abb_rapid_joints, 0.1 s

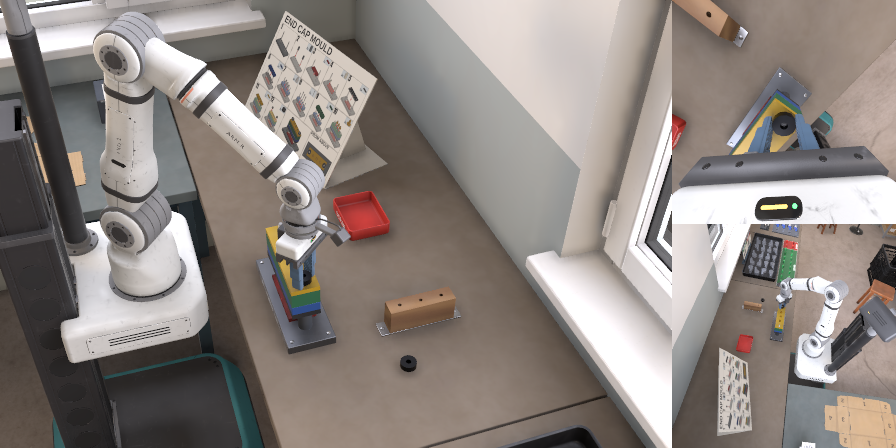R joints 40 3 125 0 52 7, 345 -240 895, 0 0 -100, -73 -69 0, 32. Torso joints 353. Base. Camera 69 -1370 2015, 22 73 -65, 96 -29 0
MoveAbsJ [39.9,3.4,125.3,-0.2,51.6,6.8], vmax, fine, tool0;
g_MoveTo 32.0;
Set_torso [353.2];
Set_base [0.0,0.0,0.0];

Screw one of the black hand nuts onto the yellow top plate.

MoveAbsJ [39.8,3.3,125.4,-0.3,51.4,33.9], vmax, fine, tool0;
g_MoveTo 0.0;
Set_base [0.1,0.0,0.0];
